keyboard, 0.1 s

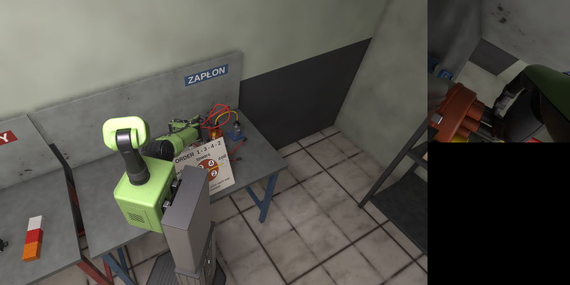R -38 1194 1208, 96 13 -24, 24 0 97, 7, tips 11 36 124, 22 59 125, 0 57 124, -10 43 56. Base. Camera 1348, -1 75 67, 100 1 0

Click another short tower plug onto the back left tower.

> f1 x7
